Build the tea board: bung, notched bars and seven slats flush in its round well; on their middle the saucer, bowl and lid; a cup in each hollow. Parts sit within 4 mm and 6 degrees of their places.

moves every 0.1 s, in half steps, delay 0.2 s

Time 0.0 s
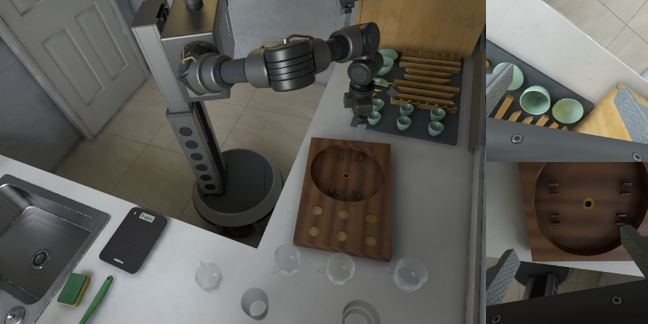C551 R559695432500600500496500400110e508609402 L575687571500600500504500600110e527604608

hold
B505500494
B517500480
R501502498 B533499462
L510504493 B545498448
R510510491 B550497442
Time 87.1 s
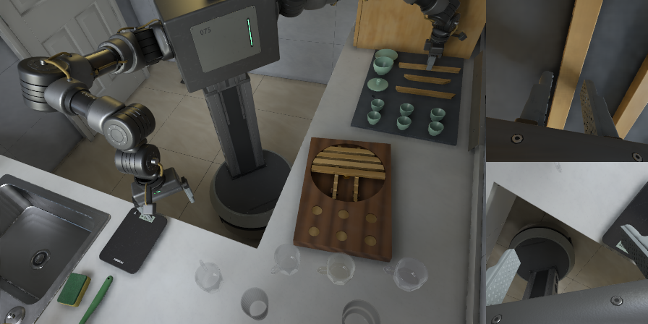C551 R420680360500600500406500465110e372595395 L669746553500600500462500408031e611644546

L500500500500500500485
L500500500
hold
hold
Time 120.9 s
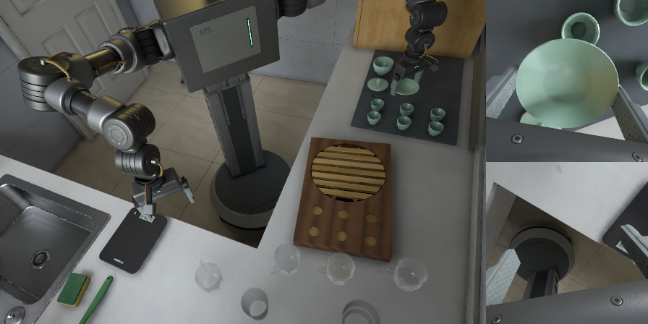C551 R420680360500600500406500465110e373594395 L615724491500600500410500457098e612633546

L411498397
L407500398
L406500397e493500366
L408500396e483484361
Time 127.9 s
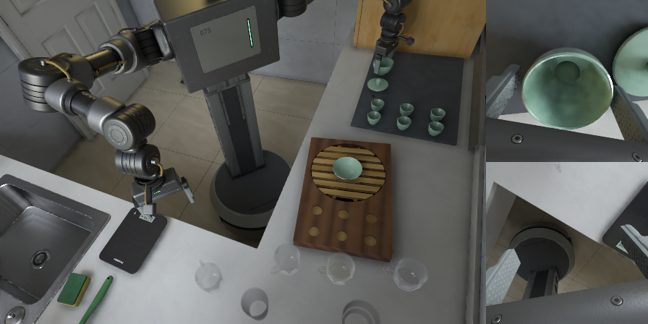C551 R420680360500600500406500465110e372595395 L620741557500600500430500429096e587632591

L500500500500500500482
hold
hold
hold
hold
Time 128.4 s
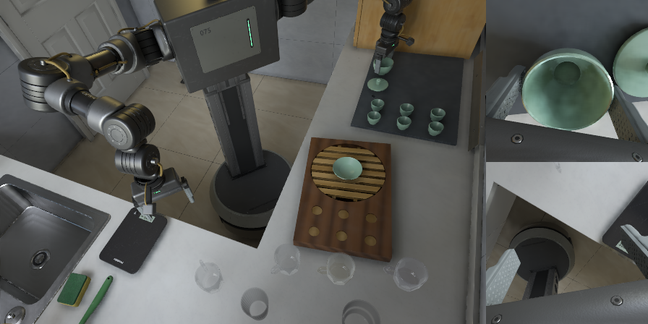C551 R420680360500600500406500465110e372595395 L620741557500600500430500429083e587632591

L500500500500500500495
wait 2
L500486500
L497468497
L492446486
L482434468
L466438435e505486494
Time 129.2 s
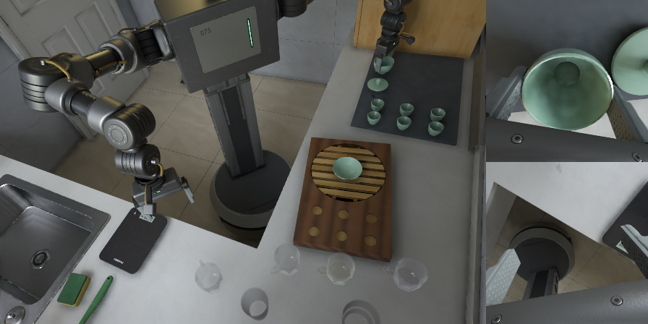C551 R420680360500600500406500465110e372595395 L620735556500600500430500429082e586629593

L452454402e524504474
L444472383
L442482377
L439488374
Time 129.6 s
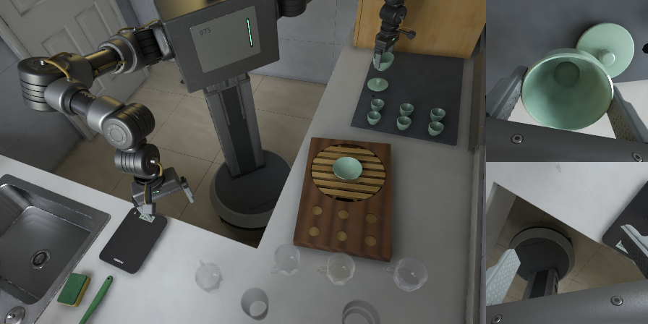C551 R420680360500600500406500465110e372595395 L613726542501600500430501429082e590628588

L437490375
L438490377
L438488377
L437488375
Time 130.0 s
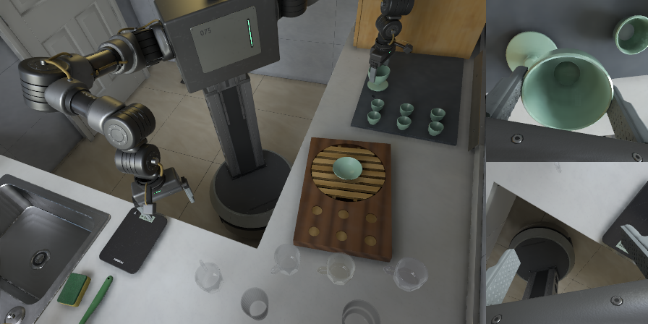C551 R420680360500600500406500465110e372595395 L599723514500600500429501429082e604631569

L437488375
L440490376e533512344
L439488374e520498337
Re500498500 L438488377e504476334
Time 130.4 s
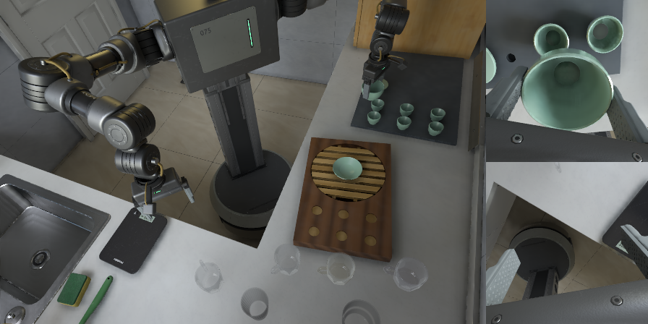C551 R420680360500600500406500465110e372595395 L588721492500600500429500429082e613634539

Re500500500 L435488375e489456332
L440488378e475448340
L440488376e460454347
L440488378
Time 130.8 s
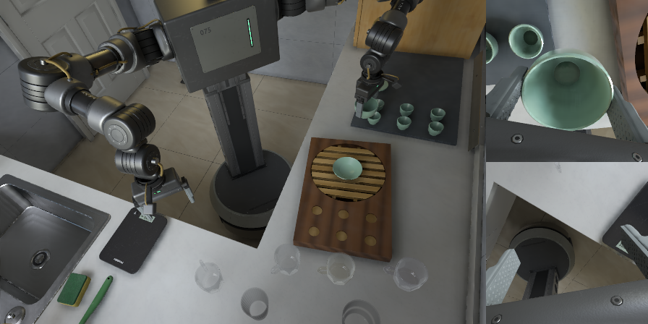C551 R420680360500600500406500465110e372595395 L576719466500600500430500429082e612627504

L438488377
L438492377
L440500378
L447518395
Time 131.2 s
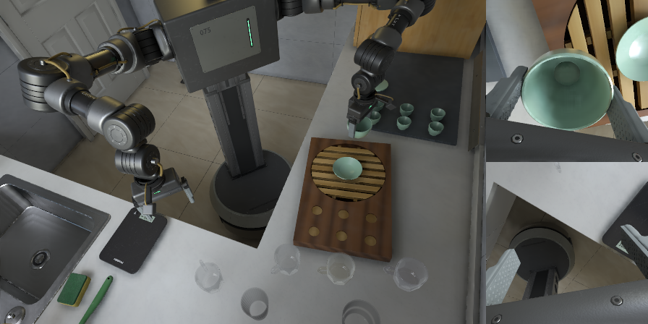C551 R420680360500600500406500465110e372595395 L563717438500600501430501429082e601623477

L458536416
L475552453
L492558480e480536477
L501550498498500501500e494528493
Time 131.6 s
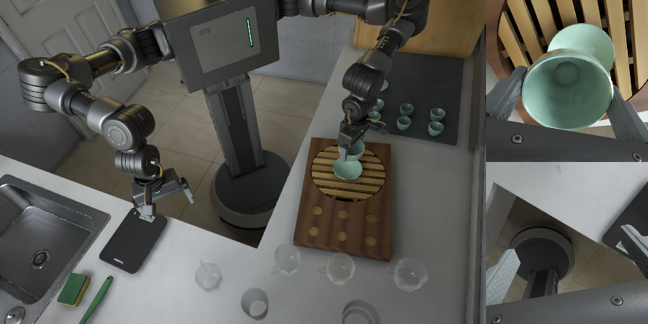C551 R420680360500600500406500465110e372595395 L554721421500600501430501429082e590628462

L503534503
L501524504
L501520502
hold
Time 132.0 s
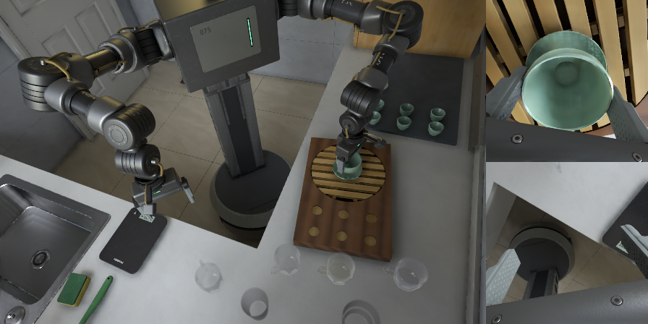C551 R420680360500600500406500465110e372595395 L554731420500600500430500429082e589633461

hold
hold
L500504500500500500510
hold
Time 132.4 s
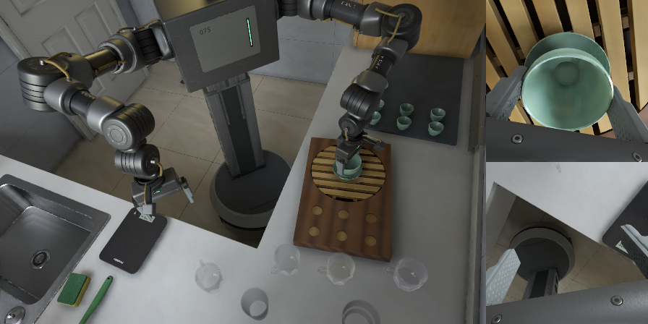C551 R420680360500600500406500465110e372595395 L554732420500600500430500429082e589634461

hold
hold
L501496502
L501484502
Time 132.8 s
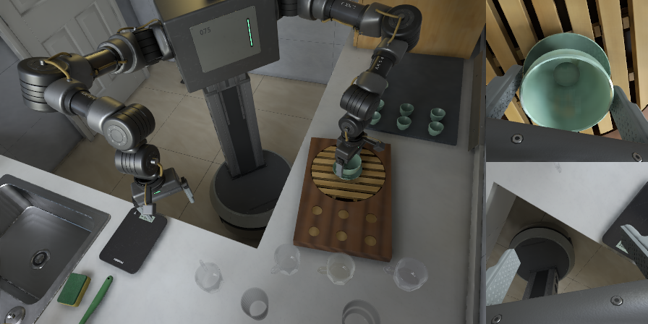C551 R420680360500600500406500465110e372595395 L554733420500600500430500429093e588634460

L500468500
L500450500
L501440504
L511444524
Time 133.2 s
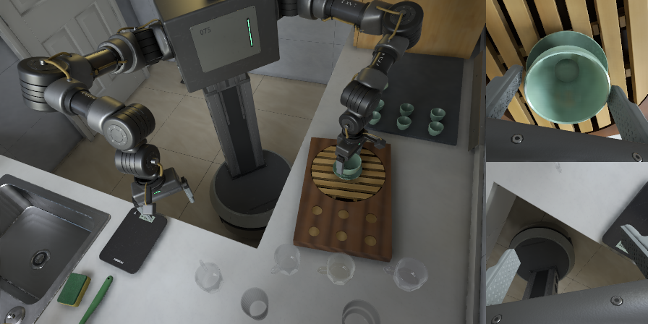C551 R420680360500600500406500465110e372595395 L554727420500600500430500429093e589631461

L523460549500500500460
L542480584500500500460
L555494607500500500460e560490588
L562506623502500501460
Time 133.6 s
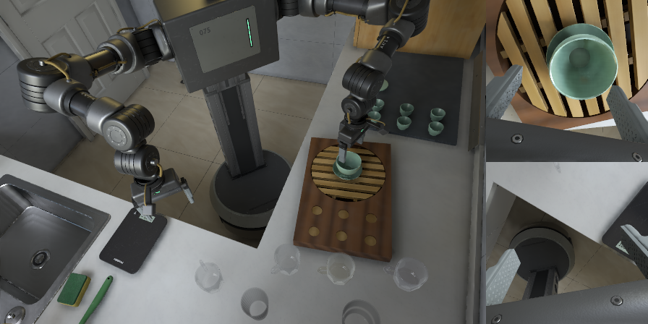C551 R420680360500600500406500465110e372595395 L560718432500600499430500429080e596625470

L563510625502500501460
L563512625500500500472
L561512626500500500500
L561512626
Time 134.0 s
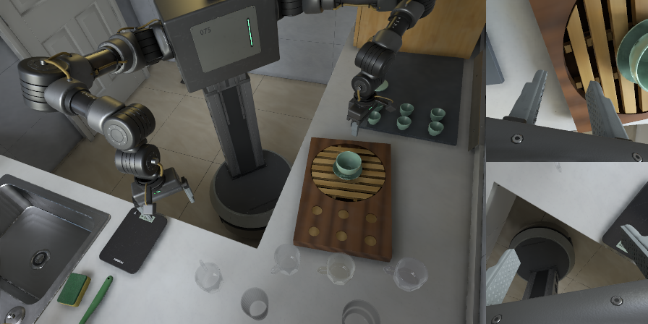C551 R420680360500600500406500465110e372595395 L571720454500600500430500429030e609626494

L563512625
L562512623
L560514624
L561514626
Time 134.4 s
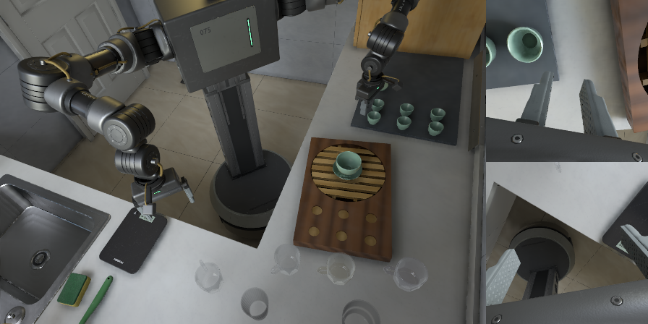C551 R420680360500600500406500465110e372595395 L583723479500600500430499429030e614630525

L561512626
L563512625
L560514624
L559512620
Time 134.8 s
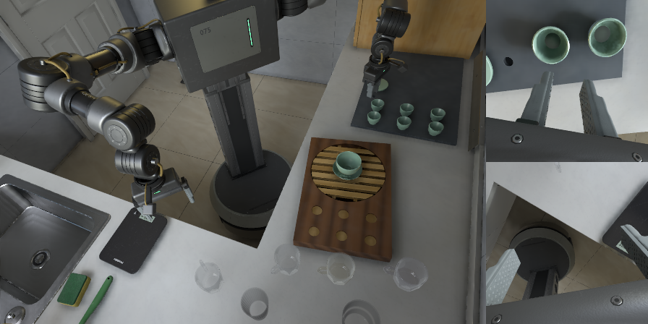C551 R420680360500600500406500465110e372595395 L595725504499600500430499429030e608634559

L557510614e440496606
L548508598
L540508578
L526506553
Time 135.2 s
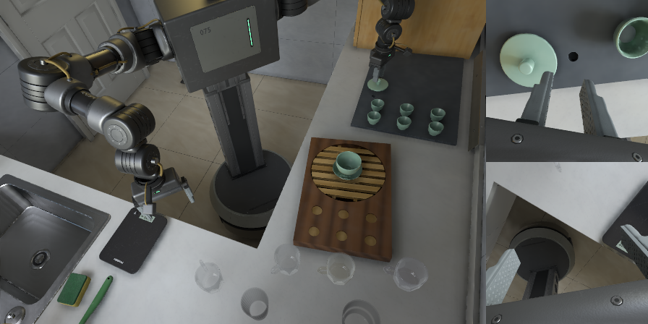C551 R420680360500600500406500465110e372595395 L607728529499600500430499429030e596634581

L518504532
L508500514
hold
hold
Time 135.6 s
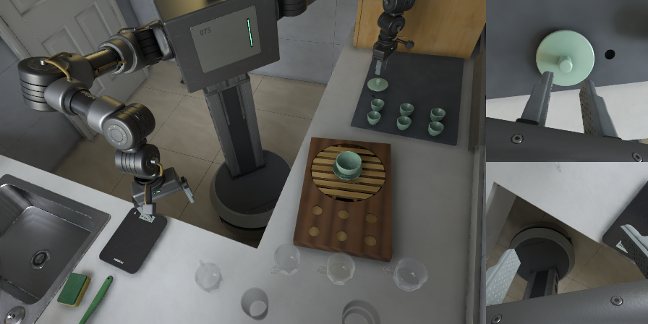C551 R420680360500600500406500465110e372595395 L610728535500600500430500429030e592633586

hold
L500510500
L500522500
L500540500
L500552500e512512484
